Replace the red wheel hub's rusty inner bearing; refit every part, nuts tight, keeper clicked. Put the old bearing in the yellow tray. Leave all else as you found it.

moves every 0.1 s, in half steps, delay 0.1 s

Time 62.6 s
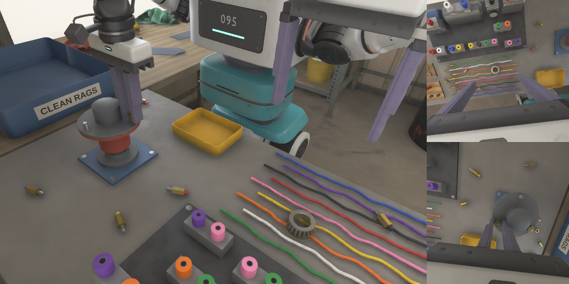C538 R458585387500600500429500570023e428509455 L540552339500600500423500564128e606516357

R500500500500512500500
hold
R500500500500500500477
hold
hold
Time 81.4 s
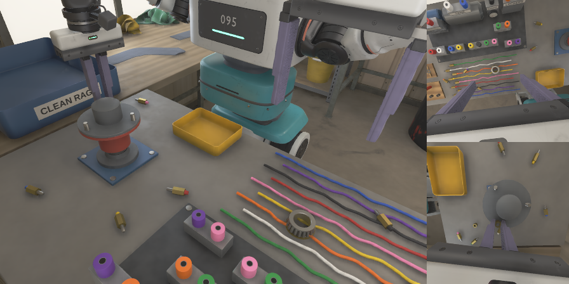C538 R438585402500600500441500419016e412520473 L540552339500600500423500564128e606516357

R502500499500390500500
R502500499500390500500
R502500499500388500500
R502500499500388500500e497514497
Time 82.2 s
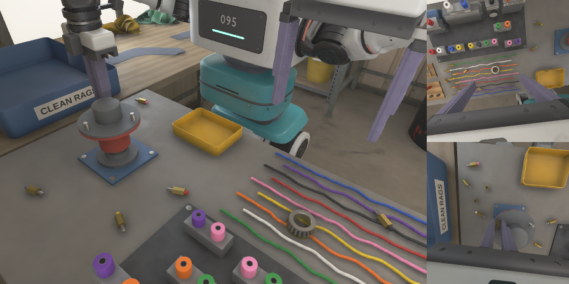C538 R438585402500600500586500450016e410528471 L540552339500600500423500564128e606516357

R502500499500404500500
R502500499500424500510
R500500500500458500507
R500500500500486500500
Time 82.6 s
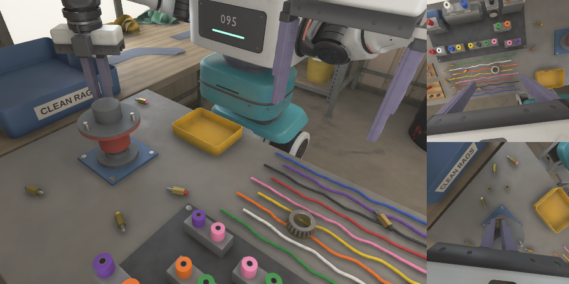C538 R438585402500600500600500503026e410529471 L540552339500600500423500564128e606516357

R501500502
R501500502500506500500
R500500500500536500500
R500500500500568500500
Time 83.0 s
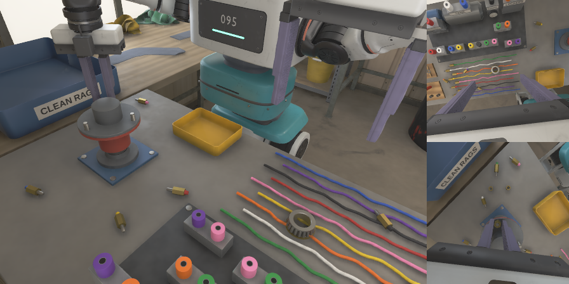C538 R438585402500600500600500493023e410529471 L540552339500600500423500564128e606516357

R500500500500592500500
R500500500500606500500e504482505
R500500500500610500500
R500500500500610500500
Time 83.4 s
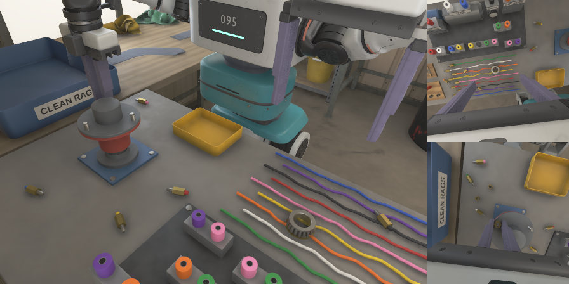C538 R438585402500600500568500426023e411526471 L540552339500600500423500564128e606516357

R500500500500612500500
R500500500500612500500e506480504
R500500500500612500500
R500498500500610500500
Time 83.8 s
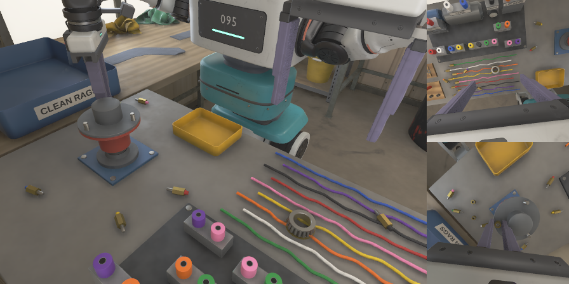C538 R438585402500600500480500402023e412522472 L540552339500600500423500564128e606516357

R500500500498610501500e507480506
R500500500498612501500
R500500500500612500500
R500500500499610498500e510480502
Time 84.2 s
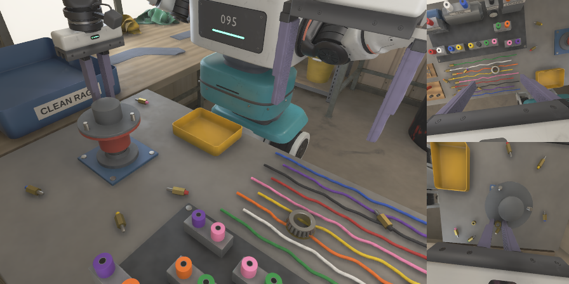C538 R438585402500600500420500441023e413518473 L540552339500600500423500564128e606516357

R499500498500610500500
R500498500500610500500
R500500500500612500500
R501500502500612500500e513474505
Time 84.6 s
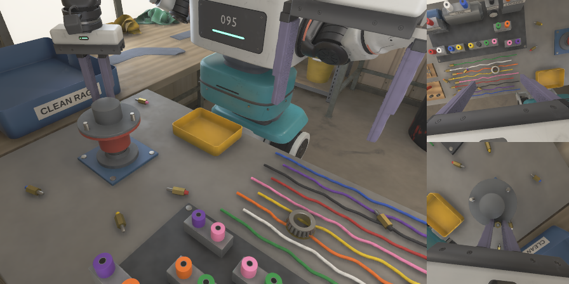C538 R438585402500600500405500530023e415514473 L540552339500600500423500564128e606517357

R500500500500610500500
R500500500500610500500
R500500500500612500500
R500500500500612500500e519470503
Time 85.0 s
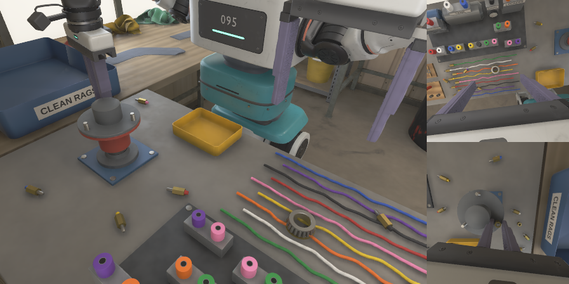C538 R438585402500600500449500586023e418509474 L540552339500600500423500564128e606517357

R500500500500610500500
R500498500501608502500
R500500500500600500500
R500500500500584500500
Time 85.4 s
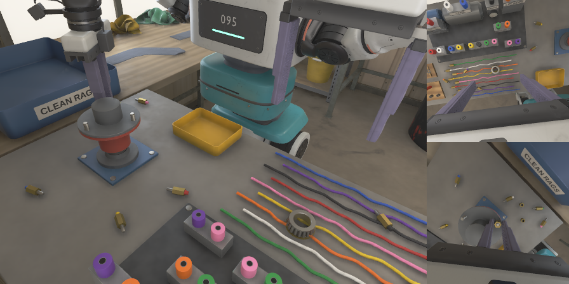C538 R438585402500600500527500596023e423503474 L540552339500600500423500564128e606516357

R500500500500550500500
hold
hold
R500500500500500500477
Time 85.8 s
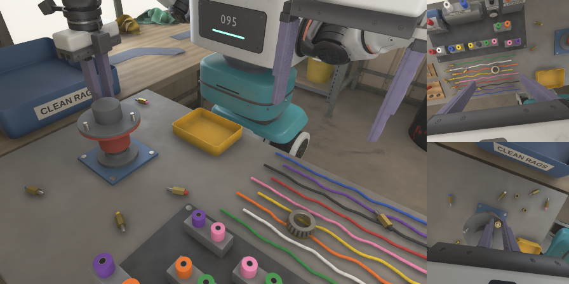C538 R438585402500600500547500588023e424501474 L540552339500600500423500564128e606516357

hold
hold
hold
hold
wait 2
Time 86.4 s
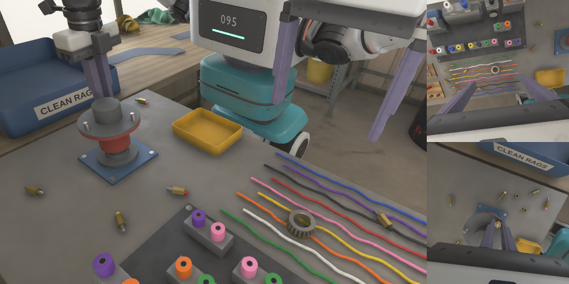C538 R438585402500600500547500588016e424501474 L540552339500600500423500564128e606516357

hold
R500500500500464500500
R500500500500426500500e488514498
R500500500500404500500
